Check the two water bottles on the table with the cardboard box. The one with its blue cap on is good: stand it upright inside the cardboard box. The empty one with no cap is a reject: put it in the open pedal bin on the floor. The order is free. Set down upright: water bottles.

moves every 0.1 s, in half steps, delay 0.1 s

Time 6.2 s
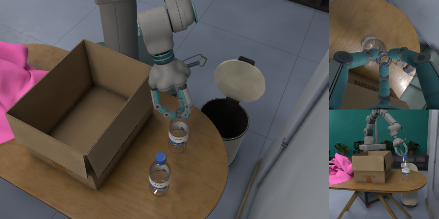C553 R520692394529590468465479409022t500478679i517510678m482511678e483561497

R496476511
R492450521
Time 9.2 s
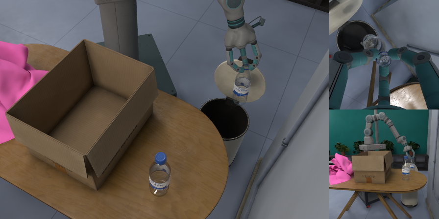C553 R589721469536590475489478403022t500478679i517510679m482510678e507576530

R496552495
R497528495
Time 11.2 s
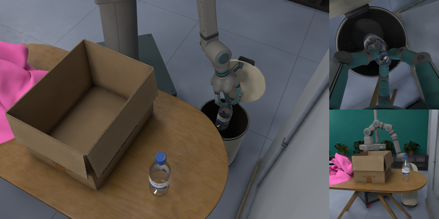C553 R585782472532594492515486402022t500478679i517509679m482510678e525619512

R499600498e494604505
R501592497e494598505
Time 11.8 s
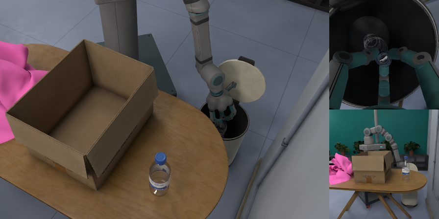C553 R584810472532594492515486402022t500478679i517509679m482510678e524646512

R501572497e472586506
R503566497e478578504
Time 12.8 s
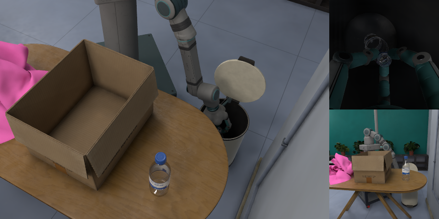C553 R584836471532594491515486402022t500478679i517509679m482510678e515678513

hold
Rt500506497i495497497m506495496
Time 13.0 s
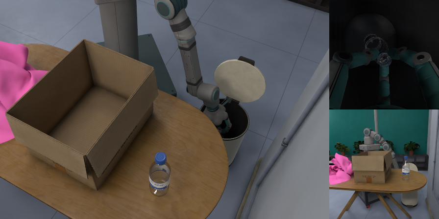C553 R584836471532594491515486402022t500478679i517509679m482510678e514678513

Rt500501499i499499499m501499499
Rt500498500i501501500m499501500
Rt500496500i503502500m497502500
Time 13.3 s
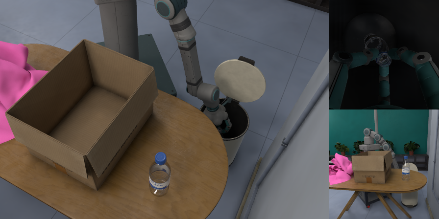C553 R584836471533594491515486402024t500477679i518510679m481511678e514678513

Rt500494500i507504500m494503500
Rt500485500i516509500m485508500
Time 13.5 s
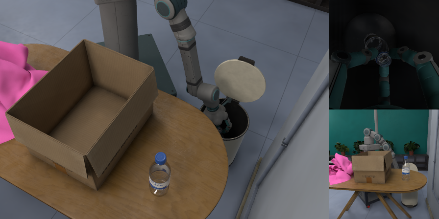C553 R584836471533594491515486402027t500475679i519511679m480512678e514678513

Rt500488500i513508500m488507500
hold
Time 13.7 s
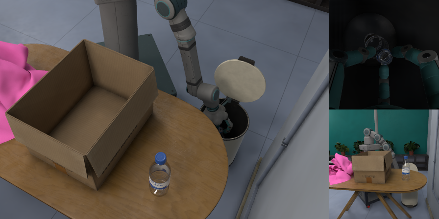C553 R584836471532594491515486402051t500464679i530517679m470517678e514678513

Ri503502500
hold
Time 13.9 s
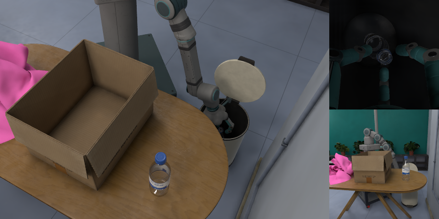C553 R584836471533594491515486402056t500462679i533519679m467519678e514678513

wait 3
R502482499t500491500i508505500m492505500
R502464499t500479500i518511500m482511500
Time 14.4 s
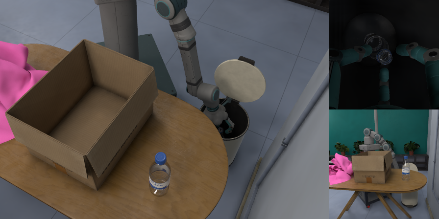C553 R584836471533594491515486402056t500462679i533519679m467519678e514678513

R502452499t500477500i520512500m480512500
R499450503m485508500e520440500
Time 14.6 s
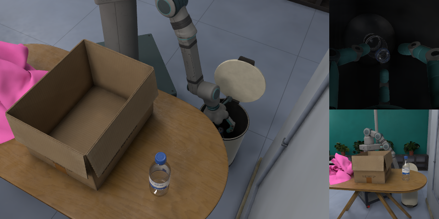C553 R585832471533594491514485402073t500453679i540523679m460523678e515674513

R500446500e524434500
R498440501e523428498
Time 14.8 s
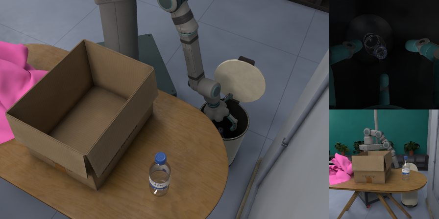C553 R585827471533594491514485402100t500439679i552530679m448530678e517668514

R499434503e523424498
R501430502e523420498
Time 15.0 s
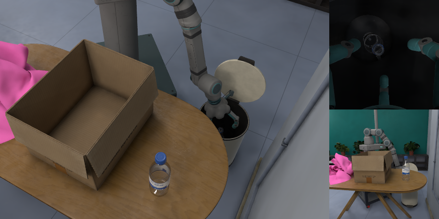C553 R585819471533594491515485402105t500438679i554531679m446531678e520657514

R501422502e527412496
R501414502e529402496
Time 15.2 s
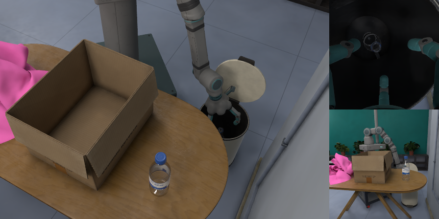C553 R585813471533594491514485402105t500437679i554531679m446531678e521653514

R503408501499502503500e527398496
R498408501499508503500e526400504
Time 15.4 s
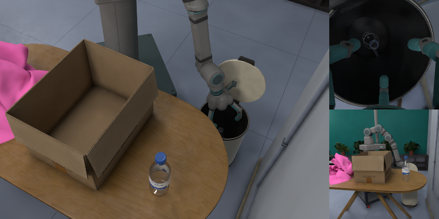C553 R585801471533594491514485402105t500437679i554531679m446531678e524637514

R501406502501514502500
R502402504501516502500
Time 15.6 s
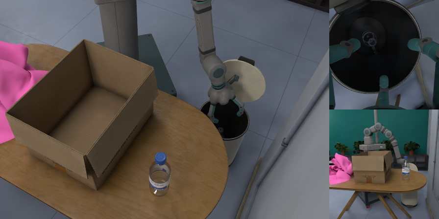C553 R585794471533594489512485402105t500437679i554531679m446531678e526632514

R501400502501516502500
R501396502501516502500
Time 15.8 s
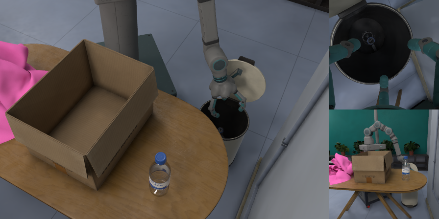C553 R585783472532594488506485401105t500437679i554531679m446531678e526621516

R501394502501518502500
R503390501501518502500
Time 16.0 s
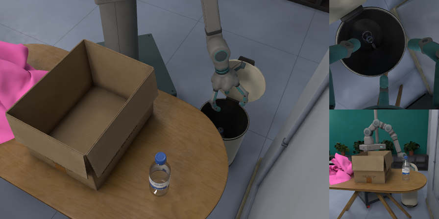C553 R585772472531594486500485401105t500437679i554531679m446531678e525611518

R501390502501518502500
R503390501501518502500
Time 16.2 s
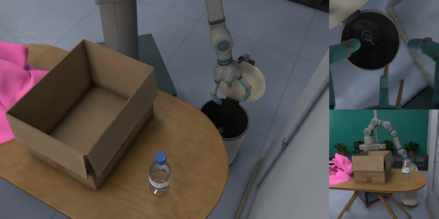C553 R585760472530594484493485401105t500437679i554531679m446531678e523601521

R501392502501518502500
R499390498500518500500
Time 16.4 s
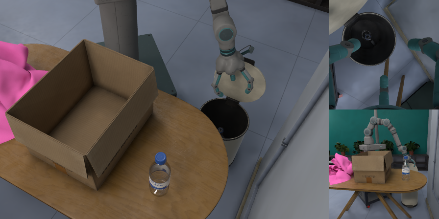C553 R585745472529594482485485402105t500437679i554531679m446531678e518587525

R496390495498518501500
R491392484499518503500e468424517
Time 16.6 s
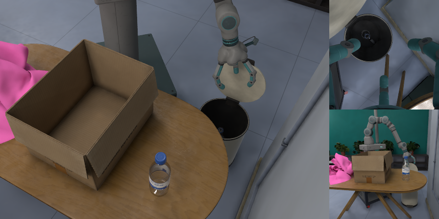C553 R584733471528594479479485403105t500437679i554531679m446531678e513580528

R484396474501518502500
R475404459500518500500
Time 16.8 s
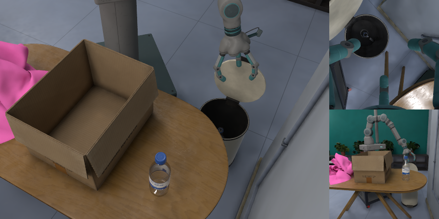C553 R584725470527594478474485405105t500437679i554531679m446531678e511575529

R466414445497516499500
R456428432495512498500
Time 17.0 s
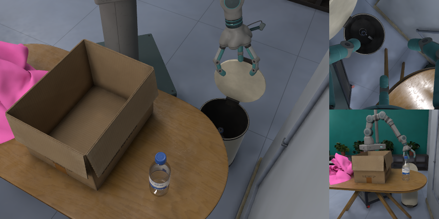C553 R581714466526594476468485407105t500437679i554531679m446531678e507568530

R450442424493508499500
R445456418492506497500
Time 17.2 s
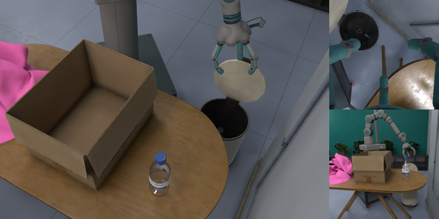C553 R576706459526593473463484408105t500437679i554531679m446531678e502564529

R443466414492506497500
R442472412492506497500
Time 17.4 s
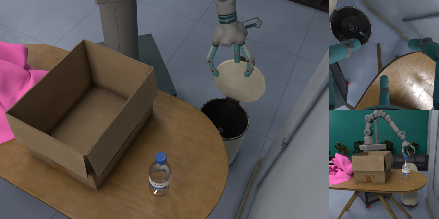C553 R570701450526592470461482410105t500437679i554531679m446531678e499561527

R442474412495506498500
R440474413495506498500
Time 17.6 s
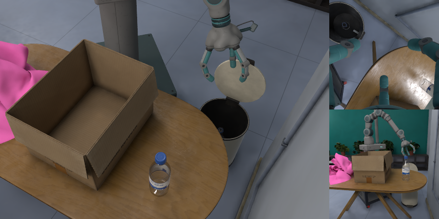C553 R564698440527591467459480411105t500437679i554531679m446531678e496560524

R442472412492506497500
R442474412492504497500
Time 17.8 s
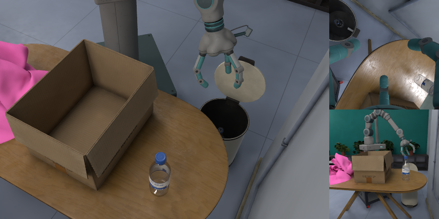C553 R557695431527590465457479412105t500437679i554531679m446531678e494559521

R441474410492504497500
R439474411495506498500
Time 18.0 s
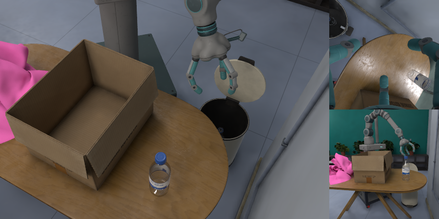C553 R549692419528588462455477414105t500437679i554531679m446531678e491559515

R440474413495506498500
R440474413492506497500
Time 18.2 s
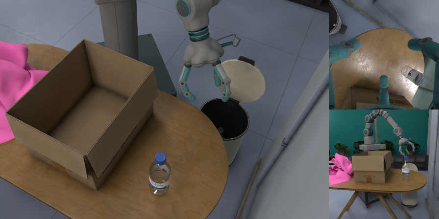C553 R544690411529587460454476415105t500437679i554531679m446531678e490559514

R440474413492506497500
R440474413495506498500
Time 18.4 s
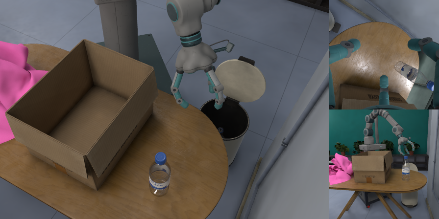C553 R538687402529586457452475416105t500437679i554531679m446531678e488559510

R440474413495504498500
R440476413492504497500
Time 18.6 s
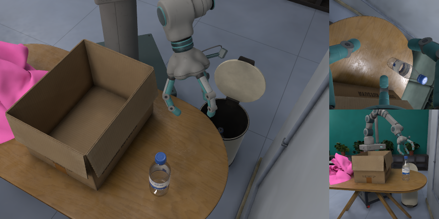C553 R530683390529584455449473418105t500437679i554531679m446531678e484562504

R440476413492506497500
R443474414494506496500
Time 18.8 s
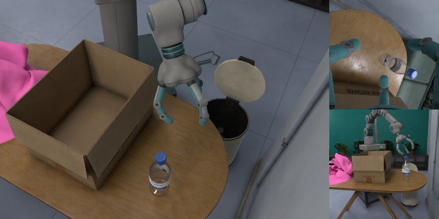C553 R523681380529582452448472420105t500437679i554531679m446531678e482564500

R444474416494506496500
R446476421492504497500
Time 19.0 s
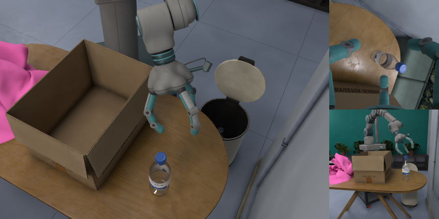C553 R519679373530581450446471421105t500437679i554531679m446531678e481565497

R452480429495504498500
R462484445495504498500
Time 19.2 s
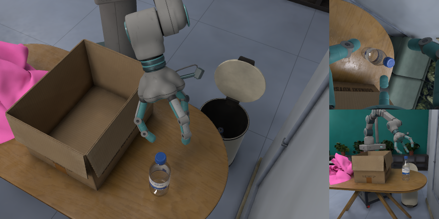C553 R511675362530580447444470423105t500437679i554531679m446531678e478570491

R472486458
R482492475
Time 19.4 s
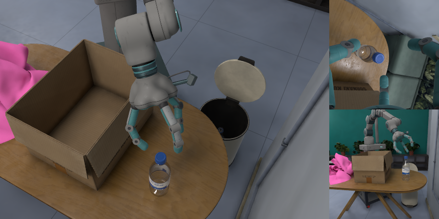C553 R507674356530579446443469424105t500437679i554531679m446531678e476571489

hold
hold
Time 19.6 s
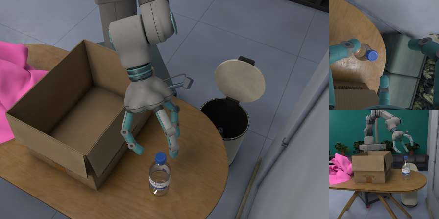C553 R506673354530578446443469424105t500437679i554531679m446531678e476572488

hold
R500524500500502500500t500502500i498499500m502499500
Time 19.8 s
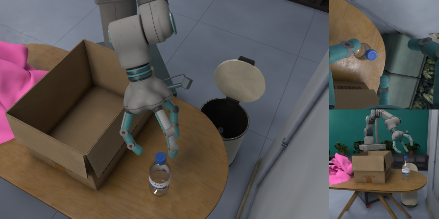C553 R506673354530578445443469424105t500437679i554531679m446531678e476572488

R497550499t500503500i496498500m504498500
R496572500t500501500i499500500m501500500
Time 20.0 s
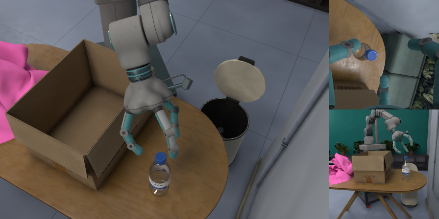C553 R506677354529579445442469424104t500438679i553531679m446531678e476574487

R497574497497502499500t500504500i495497500m505498500
R498582501t500501500i501500500m500500501
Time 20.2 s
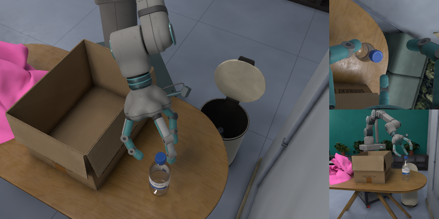C553 R505684354529578445442469425101t500439679i552530679m448530678e477579485

R501580502i501500500
R500572500t500499500i502501500m498501500
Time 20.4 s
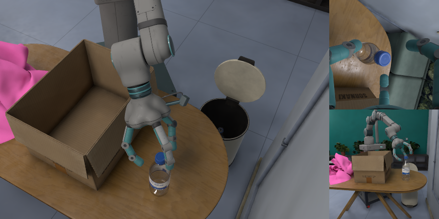C553 R505691354529578445442469425097t500441679i550529679m450529679e477581484

R500566500
R500552500
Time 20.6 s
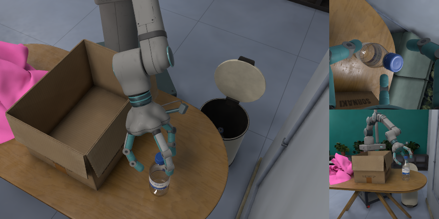C553 R505700354529578445442469425100t500441679i552530679m448530679e478586481

R500538500
R500518500
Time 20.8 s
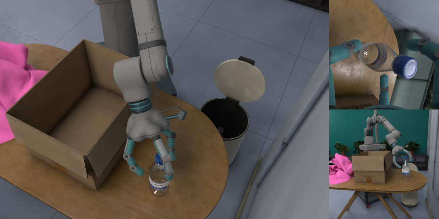C553 R505707354529578445442468425100t500440679i552530679m448530679e478591479

hold
hold
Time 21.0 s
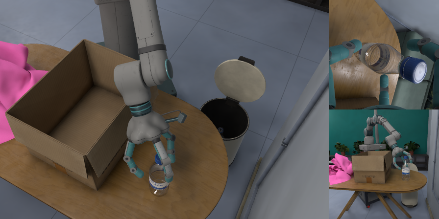C553 R505708354529578444442468425100t500440679i552530679m448530679e478591479

hold
Rt500505500i496498500m504498500
hold
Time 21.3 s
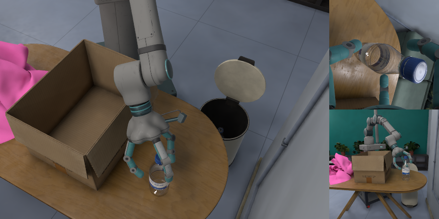C553 R505708354529578444442468425099t500441679i552530679m448530679e478591479

Rt500505500i496498500m504498500
Rt500505500i496498500m504497500
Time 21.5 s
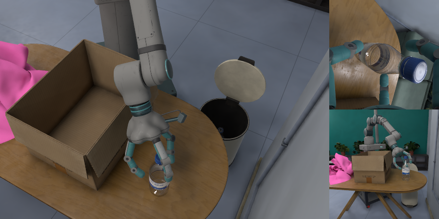C553 R505708354529578444442468425093t500444679i549528679m451529679e478591479

Rt500505500i496498500m504497500
Rt500505500i496497500m504497500
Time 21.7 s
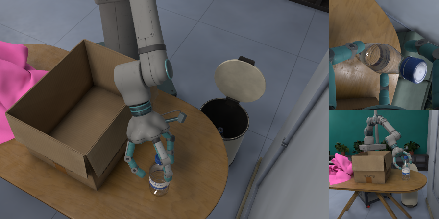C553 R505708354529578444442468425087t500448679i547527679m453527679e478591479

Rt500505500i496497500m504498500
Rt500505500i496497500m505498500
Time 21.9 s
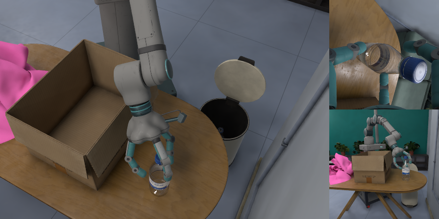C553 R505708354529578444442468425082t500451679i544525679m455525679e478591479

Rt500505500i495498500m505498500
Rt500505500i495498500m504498500
